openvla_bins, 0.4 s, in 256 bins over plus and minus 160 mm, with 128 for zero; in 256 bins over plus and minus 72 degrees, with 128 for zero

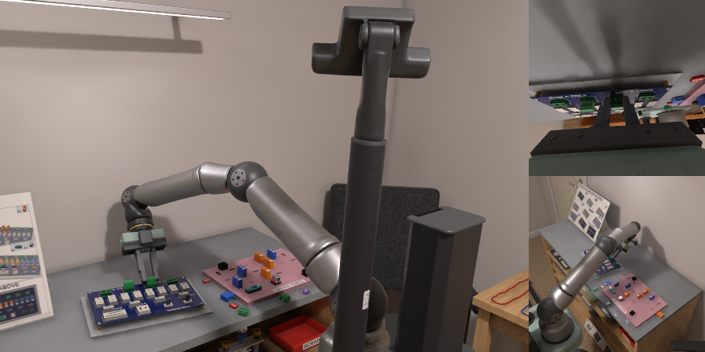R -296 261 1264, 26 88 -39, 89 -7 44, 21. Base. Camera 625, 4 -97 -25

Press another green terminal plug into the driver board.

128 126 128 128 128 128 78 128 128 128
